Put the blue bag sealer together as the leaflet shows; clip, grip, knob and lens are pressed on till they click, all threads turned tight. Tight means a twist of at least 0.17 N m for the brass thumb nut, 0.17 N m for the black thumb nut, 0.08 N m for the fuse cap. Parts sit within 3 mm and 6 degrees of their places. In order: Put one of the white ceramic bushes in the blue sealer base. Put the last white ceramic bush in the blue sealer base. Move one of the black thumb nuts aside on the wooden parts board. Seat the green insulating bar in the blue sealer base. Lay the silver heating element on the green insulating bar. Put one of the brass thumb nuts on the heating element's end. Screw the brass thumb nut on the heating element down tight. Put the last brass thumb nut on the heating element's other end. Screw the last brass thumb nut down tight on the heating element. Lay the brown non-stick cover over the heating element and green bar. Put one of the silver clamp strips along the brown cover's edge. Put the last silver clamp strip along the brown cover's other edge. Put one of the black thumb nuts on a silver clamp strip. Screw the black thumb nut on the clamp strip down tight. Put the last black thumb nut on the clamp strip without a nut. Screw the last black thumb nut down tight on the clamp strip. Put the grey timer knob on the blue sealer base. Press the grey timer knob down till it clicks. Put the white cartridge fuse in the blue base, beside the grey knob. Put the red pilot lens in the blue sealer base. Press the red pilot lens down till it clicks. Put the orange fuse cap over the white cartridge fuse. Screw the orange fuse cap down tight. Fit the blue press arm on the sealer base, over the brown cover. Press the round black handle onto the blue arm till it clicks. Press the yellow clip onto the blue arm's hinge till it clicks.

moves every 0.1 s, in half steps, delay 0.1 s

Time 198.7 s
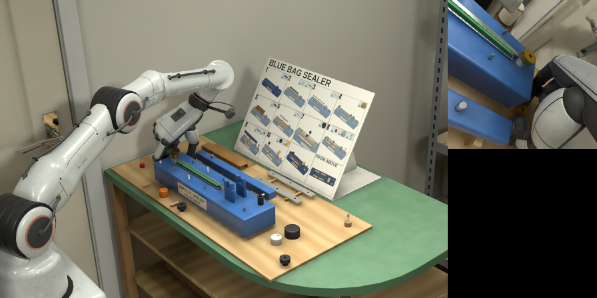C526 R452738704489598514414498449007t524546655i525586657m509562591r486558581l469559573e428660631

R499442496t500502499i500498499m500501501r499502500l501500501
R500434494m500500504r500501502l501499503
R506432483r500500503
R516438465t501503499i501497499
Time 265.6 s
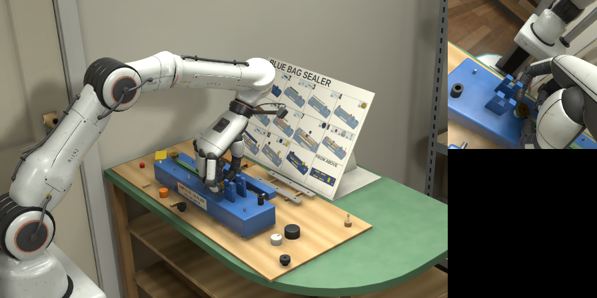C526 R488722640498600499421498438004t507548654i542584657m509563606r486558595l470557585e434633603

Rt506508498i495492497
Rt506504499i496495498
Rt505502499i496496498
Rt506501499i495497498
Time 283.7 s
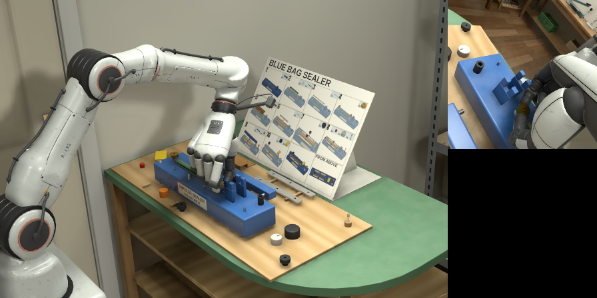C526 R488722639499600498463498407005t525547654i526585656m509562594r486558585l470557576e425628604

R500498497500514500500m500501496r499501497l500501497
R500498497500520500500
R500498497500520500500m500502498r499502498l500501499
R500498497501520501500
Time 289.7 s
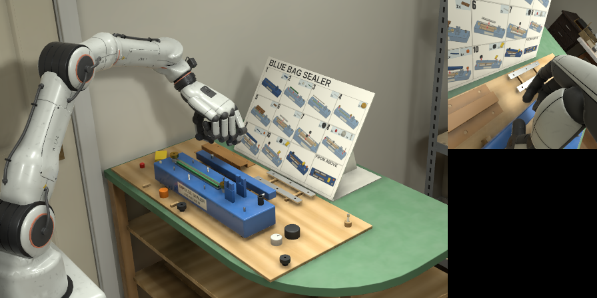C526 R486716693501600497593498464020t524537654i524596656m509562605r486557594l469555584e408625613

R499496557506432500500
R497498555506434500500
R497498555506436500500
R497500555504434499500
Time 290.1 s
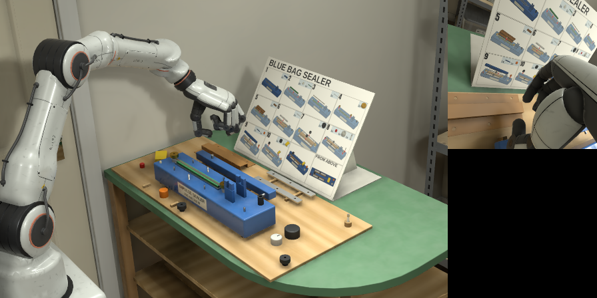C526 R485716706502600498599499513020t524537654i524596656m509562605r486557594l469555584e407622610

R500510552504438499500
R499526545504446502500
R501542533504460502500
R502552520506474500500
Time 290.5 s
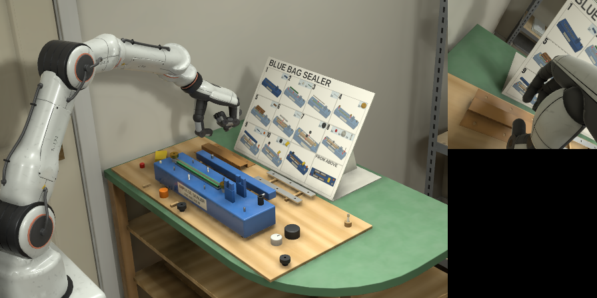C526 R484721717502600498584499554020t524537654i524596656m509562605r486557594l469555584e409623610

R500548508507488502500
R500534500504496502500
R502518496
hold
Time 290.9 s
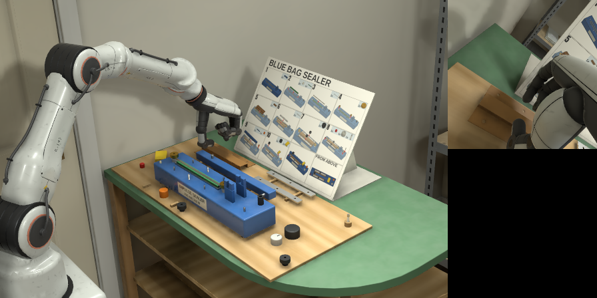C526 R484730720502600500578499562020t524537654i524596656m509562605r486557594l469555584e412626612

R500498497
hold
hold
hold
R500512497
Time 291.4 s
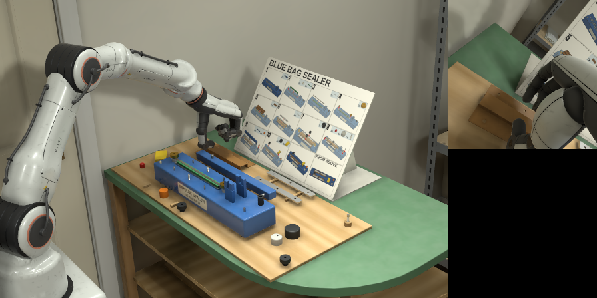C526 R484730720502600501579498562020t524537654i524596656m509562605r486557594l469555584e412626613

R499524496
R499528496
R500522497
R500520497
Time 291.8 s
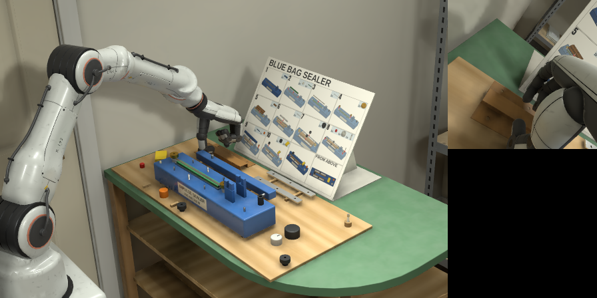C526 R484735720502600501579498562020t524537654i524596656m509562605r486557594l469555584e413627614

R500514497
R500508497
R500504497
hold
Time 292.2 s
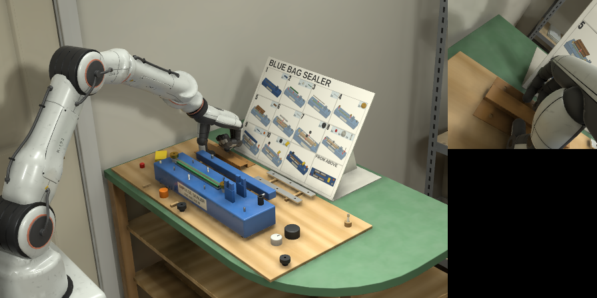C526 R484739720502600501579498562020t524537654i524596656m509562605r486557594l469555584e413629615

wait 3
Rt500505500i500495500
hold
hold
Rt500497500i501495500
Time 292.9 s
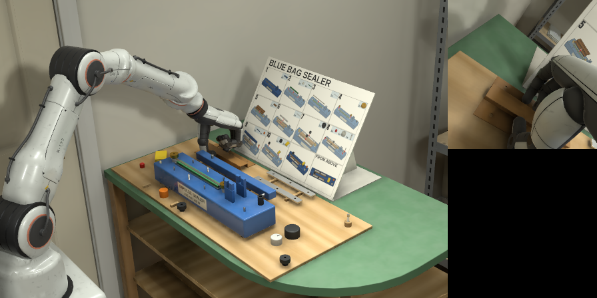C526 R484739720502600501579498562014t524541654i524592656m509562605r486557594l469555584e413629615

hold
Ri501495500
Rt500505499i500497499m500500499r500500499l501500499
Rt501511498i501493497m500500496r500500496l501501496
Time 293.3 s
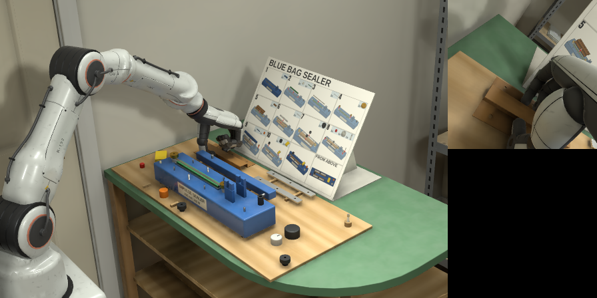C526 R484739720502600501579498562014t524539654i525587656m509562605r486557593l470555584e413629615

Rt501514496i501490495m500499495
Ri502490495m500500495r500500496l501501496
Ri502489495m500500495r500500496l501501497
Rm500500496r500500496l501501497
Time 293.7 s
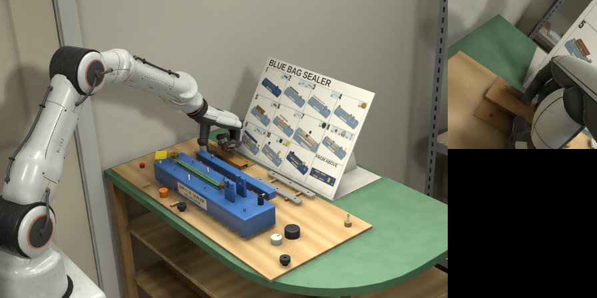C526 R484739720502600501579498562010t524543654i525587656m509562599r486557588l470557579e413629615

Rm500500496r500501496l500501497
Rm500500496r500501496l500501497
Rm500500496r500501496l500501497
R500494497m500500496r499501496l500501497
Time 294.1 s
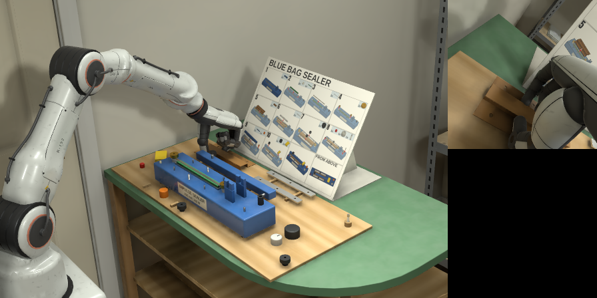C526 R484739720502600501579498562010t524543654i525586656m509562593r486558583l470558575e413629615

R500486497
R500472497m500502498r499502498l500501498
R500456497
R497442491
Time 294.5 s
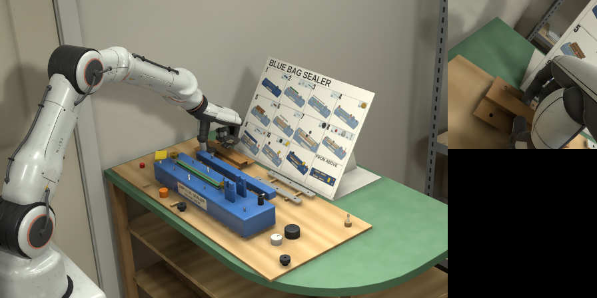C526 R484735719502600501579498561011t524543654i525586656m509563590r486559580l469559573e413628614

R493432479m500501499r500502499
R488430459
R483436439
R476448423
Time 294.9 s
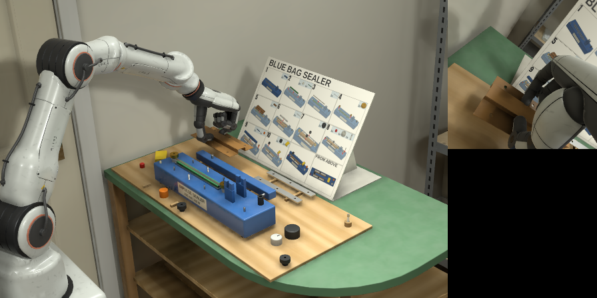C526 R483721714502600501579498561011t524543654i525586656m509564589r486561579l469560572e409622607

R473464410
R471480403
R471492400
R470500402
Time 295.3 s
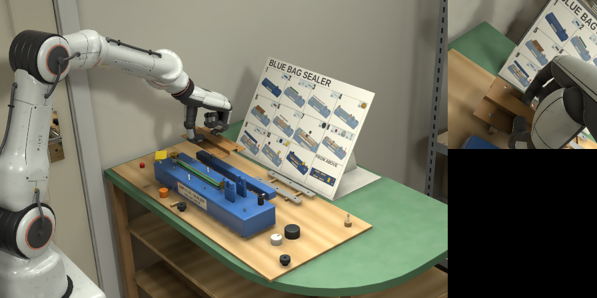C526 R476714692502600502579497561011t524543654i525586656m509564589r486561579l469560572e399610587

R470502402
R471500406
R474500417
R479502434
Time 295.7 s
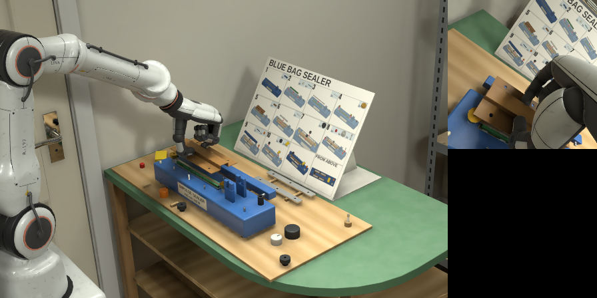C526 R470714673502600502579497561011t524543654i525586656m509564589r486561579l469560572e390606573

R486506456496500501500
R494510476
R497516489
R499514496
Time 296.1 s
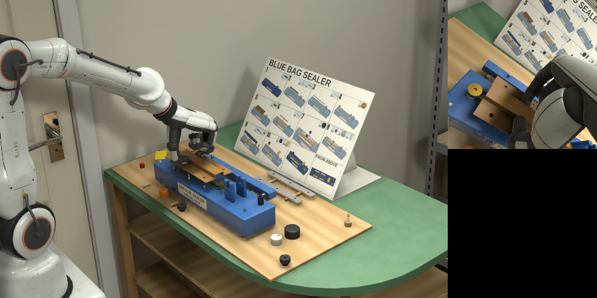C526 R468717666502600501579498561011t524543654i525586656m509564589r486561579l469560572e388606569

hold
hold
hold
R501502499
R501504499500500497500
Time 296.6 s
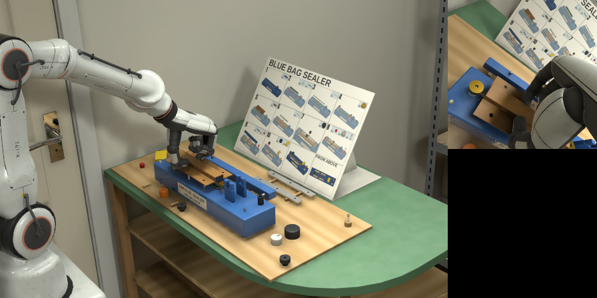C526 R468718666502600500579499561011t524543654i525586656m509564589r486561579l469560572e388606570

R500508497
R499510499
R499510499
R500506497
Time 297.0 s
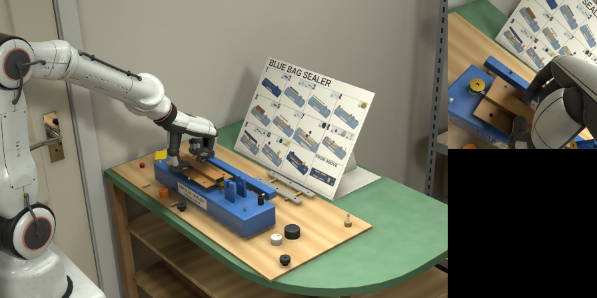C526 R468720666503600500579498561011t524543654i525586656m509564589r486561579l469560572e389606571

R500504497
hold
hold
hold
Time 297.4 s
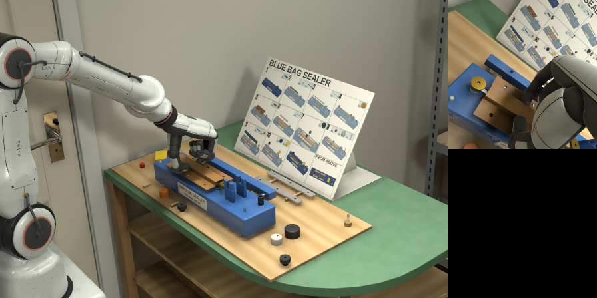C526 R468721666503600500579498562011t524543654i525586656m509564589r486561579l469560572e389606571

R500502497500502500500
R500506497
R499510499
R500508500
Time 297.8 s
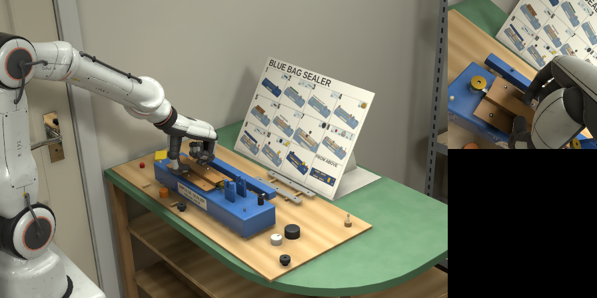C526 R468722666503600500579498561011t524543654i525586656m509564589r486561579l469560572e389606571

R500506500
R500504497
R500504497
hold
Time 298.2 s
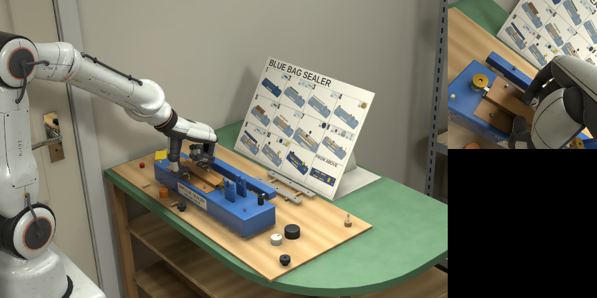C526 R468724666503600500579498561011t524543654i525586656m509564589r486561579l469560572e390606572

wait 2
Rt500506498i501494498
Rt500501500i500499500
Rt500499500i500501500
Rt500498500i500502500
Rt500498500i500502500
Rt500498500i500502500
Rt500496500i499506500m500499505r500498503l500499502
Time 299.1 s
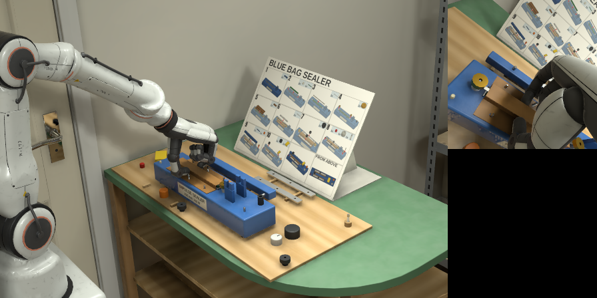C526 R468724666503600500579498561015t524540654i525589656m509564589r486561579l469560572e390606572

Rt500498500i499507500m500499508r500495505l501497508
Ri499506500m500499508r500498509l500498505
Ri499504500m499500508r500499505l501497505
R499496499m499499507r500500503l501498504
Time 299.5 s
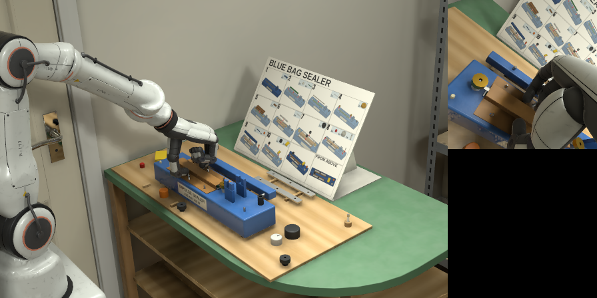C526 R468724666503600500579498561021t524538654i524596656m509563599r486557588l469556579e390606572

R499490499m500499506r500500503l501498504
R500482497t500502500m500499504r500500506l501500505
R500474497t501505499i501496499m500500501r500500503l500501502
R499476499t500501500i500499500m500500501r500500503l500501502
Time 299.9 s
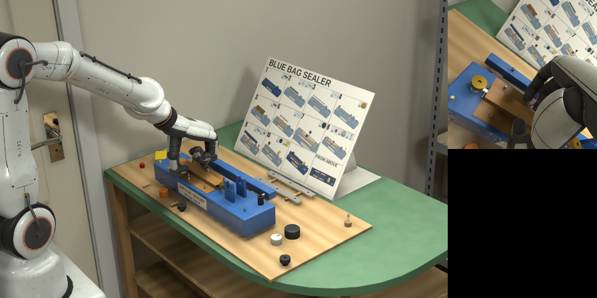C526 R468721666503600500579498561020t524539654i524598656m509562605r486557592l470555584e389606571

R500486500i500499500r500500501
Rt500504499i500496499m500500497r500501498l501501498
Rt500499500i500499500m500501500r500500501l501500500
Rt500503499i500495499m500500498r500500498l501500498
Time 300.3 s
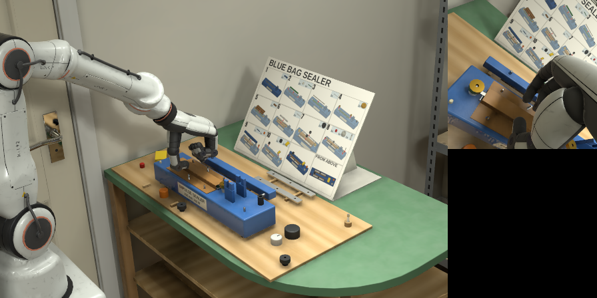C526 R469719666503600500579498561015t524542654i524594655m509562603r486558592l470556583e388606570

R500496497t500501501i500497501m500500502r500500502l500499501
R500492497t500500501i500499500r500500501
R507490496i500500501
R520494492t500500499i500498499
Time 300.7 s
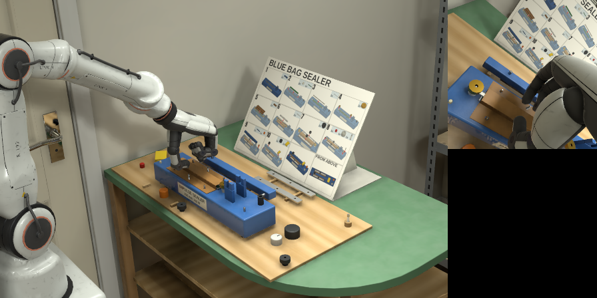C526 R469718666503600500579498561013t524542655i524592656m509561605r486557594l470555584e388606570

R541498485t501505498i501493498m500500497r500501497l500501497
R568500476499500499500t500501500i500499500m500500501r499500500l500501500
R593498467497500497500t500504499i500497499m500500499r500500498l501501499
R610498462497500497500t500498501i500502501m500501502r500500502l501500502
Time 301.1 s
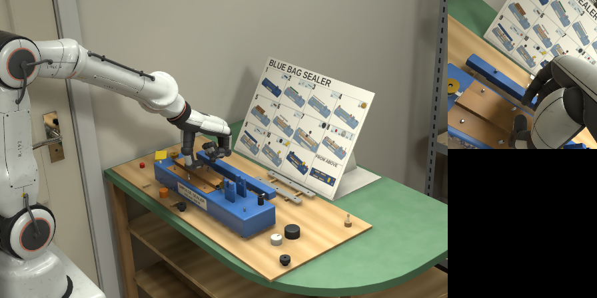C526 R483718662503600499579498561010t524544654i525589656m509561604r486557592l470556583e393607573

R618498459497500497500i500501501
R623498458497500497500
R623498458497500497500m500500501
R617498458497500494500
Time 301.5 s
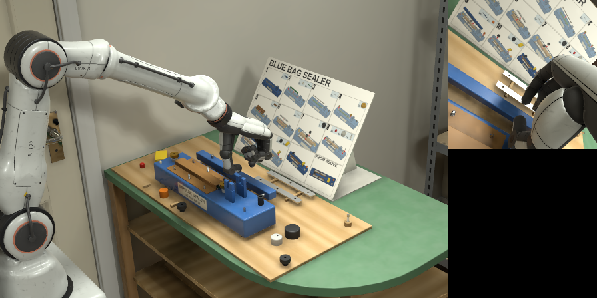C526 R506718654504600497579499561012t525543654i525591657m509562605r486557594l470556585e403609578

R613504459497500494500
R601514464
R584530470499500496500
R557548479
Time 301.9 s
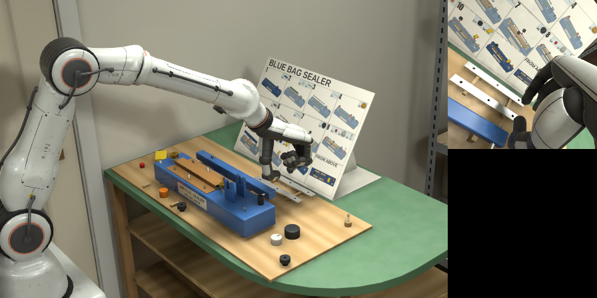C526 R530720646505600495579499561012t525543654i525591657m509562605r486558594l470556585e418614581

R533550488499500496500
R511538495
R501522499
hold
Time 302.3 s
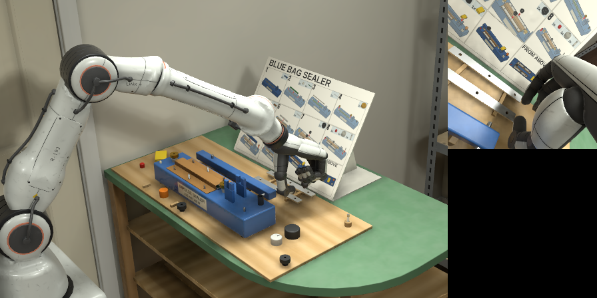C526 R537730644506600494579499562012t525543654i525591657m509562605r486558594l470556585e426619584

hold
hold
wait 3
R497498500
hold
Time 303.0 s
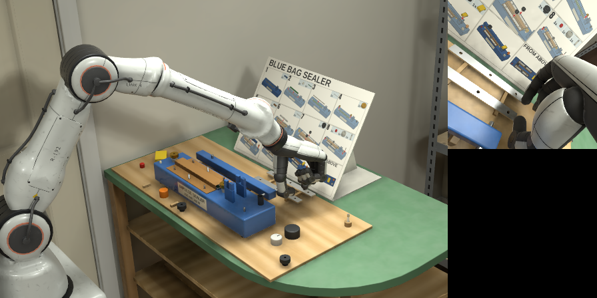C526 R537730644507600494579498561012t525543654i525591657m509562605r486558594l470556585e426619584

R497498500
hold
hold
R499514499
R497526497
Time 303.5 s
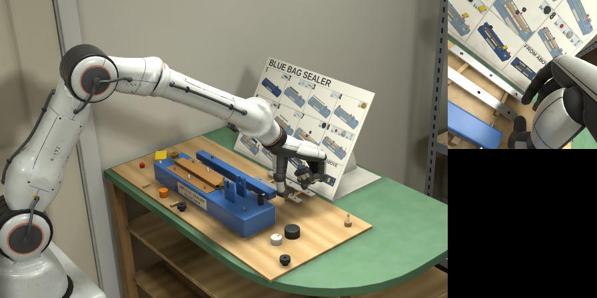C526 R536730644507600494579498561012t525543654i525591657m509562605r486558594l470556585e426619584

R497528497500502500500
R499516499
R499512501
R500508500
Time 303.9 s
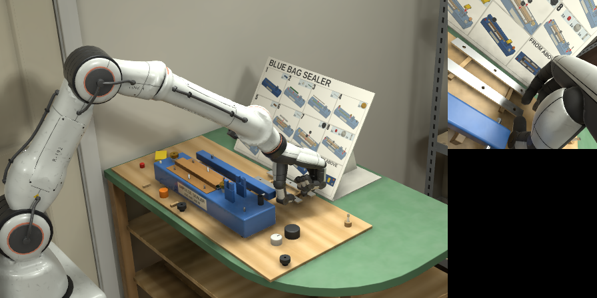C526 R536736644507600494579499561012t525543654i525591657m509562605r486558594l470556585e428621585

R499504499
hold
hold
hold
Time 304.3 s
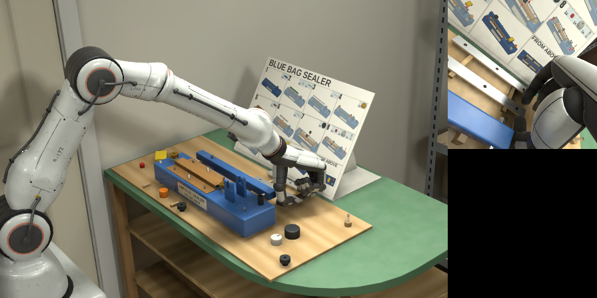C526 R536737644507600494579498561012t525543654i525591657m509562605r486558594l470556585e428621585

Rt500503500i500497500
Rt500505500i500495500
Rt500505500
Ri501495500
Rt500502500i501495500
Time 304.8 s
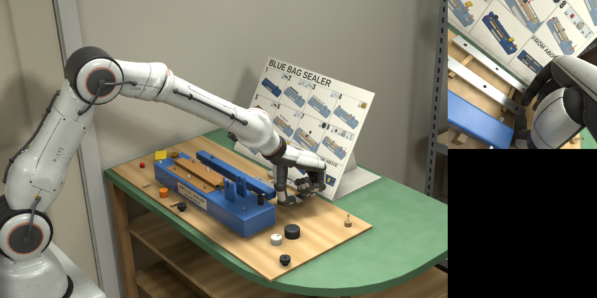C526 R536737644507600494579498561005t525547654i525586657m509562605r486558594l470556585e428621585

Rt500502500i501495500
Rt500503500i500495500
Rt500499500i500499499
Rt500503498i500496497m500500498r500500498l500500498
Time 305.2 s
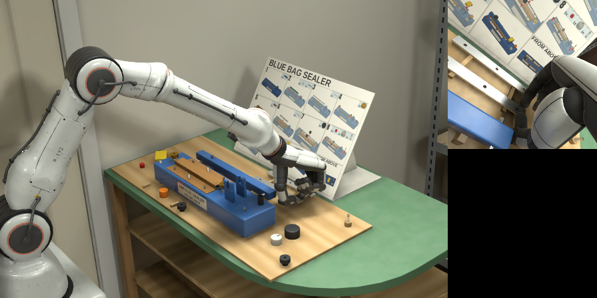C526 R536737644507600494579498561002t525549655i526582657m509562605r486558594l470556585e428621585

Rt501507496i502492495m500499495r500500496l500500496
Rt501510495i502491495r500500496l501500496
Rm500500495r500500496l501501496
Rt501511495i501490495m500500495r500500496l501501496
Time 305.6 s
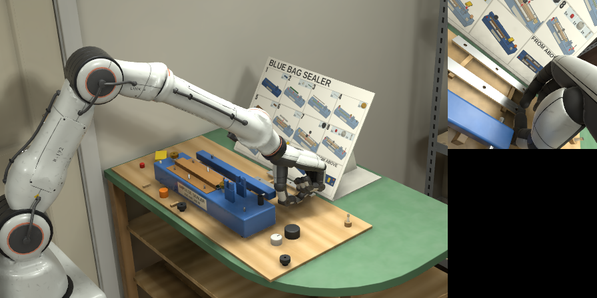C526 R536737644507600494579499561002t525548655i526582656m509561601r486557590l470556581e428621585

Rr500500496
Rm500500496r500501496l500501497
Rm500500496r500501496l500501497
R499496499
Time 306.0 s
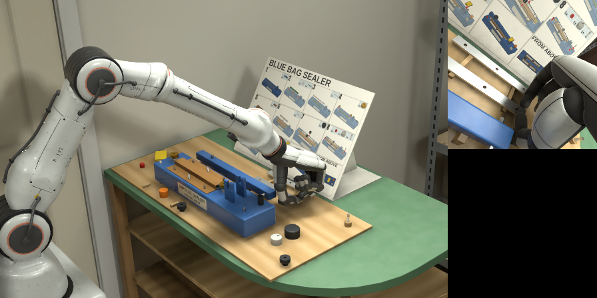C526 R536737644507600494579499561002t524548655i526582656m509561595r486558585l470558576e428621585

R499494499m500501496r499501496l500501497
R500494497
R503496494
R506498492m500502498r500502499l500501499
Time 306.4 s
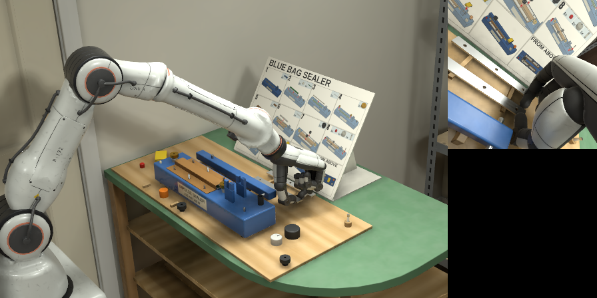C526 R536736644507600494579498561002t524548655i526582656m509562590r486559581l469559573e428621585

R504498490
R504498490
R506498489
R507498490
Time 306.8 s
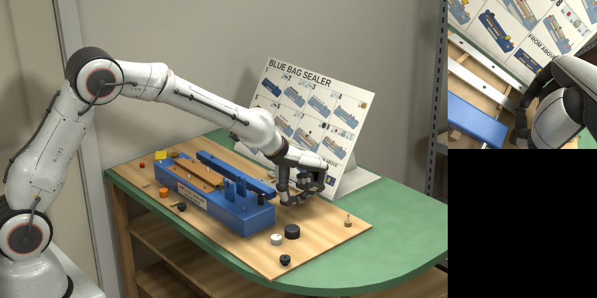C526 R537737642507600494579499561003t524548655i526582656m509564589r486560580l469560572e429621584

R507498490
R504498490
R504498490
R506496489
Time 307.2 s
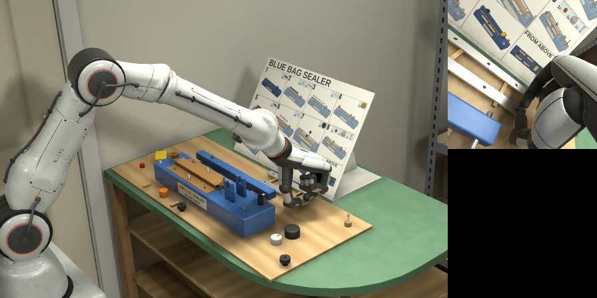C526 R539737640507600494579499561003t524548655i526582656m509564589r486560580l469560572e430622584

R506498489
R504498490
R504498490
R506498489
